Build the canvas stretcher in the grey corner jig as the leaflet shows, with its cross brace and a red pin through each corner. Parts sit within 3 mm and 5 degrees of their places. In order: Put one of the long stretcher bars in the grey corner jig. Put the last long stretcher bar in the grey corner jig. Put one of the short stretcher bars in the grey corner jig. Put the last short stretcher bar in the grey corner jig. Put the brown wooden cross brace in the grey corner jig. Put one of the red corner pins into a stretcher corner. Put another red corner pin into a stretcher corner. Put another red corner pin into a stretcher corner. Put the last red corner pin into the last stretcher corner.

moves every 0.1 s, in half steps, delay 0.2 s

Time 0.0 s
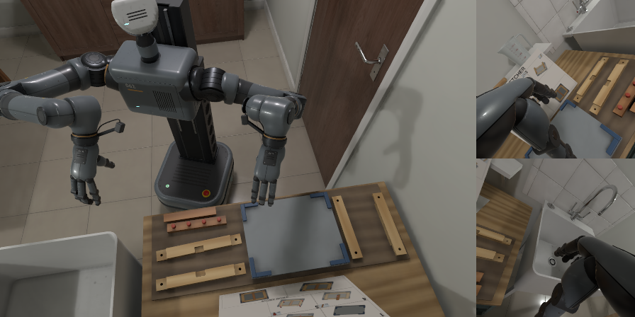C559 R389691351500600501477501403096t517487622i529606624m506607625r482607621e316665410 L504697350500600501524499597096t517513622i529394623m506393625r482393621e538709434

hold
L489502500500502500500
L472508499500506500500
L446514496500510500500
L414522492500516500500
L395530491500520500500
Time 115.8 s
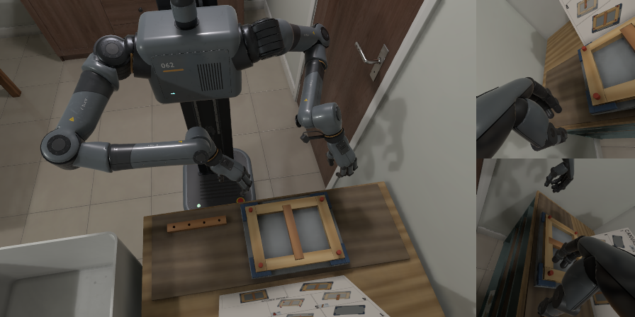C559 R483729368497599490595500468069t516504624i527589625m506590625r484590621e378659358 L571730378509599512445495584027t516475624i525432625m506431624r485431621e560678484

hold
hold
hold
hold
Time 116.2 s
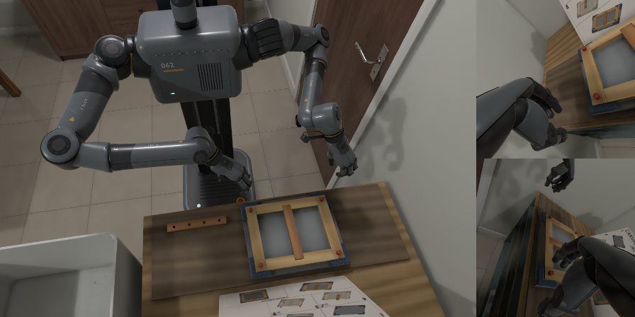C559 R483729368496599490595500468069t516504624i527589625m506590625r484590621e378659358 L571730378509599512445495584027t516475624i525432625m506431624r485431621e560678484

hold
hold
hold
hold
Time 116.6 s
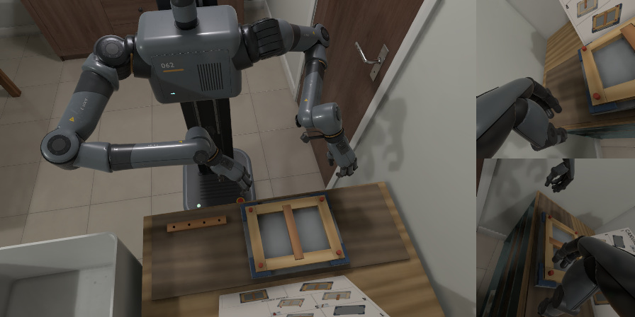C559 R483729368496599490595500468069t516504624i527589625m506590625r484590621e378659358 L571730378509599512445495584027t516475624i525432625m506431624r485431621e560678484

done
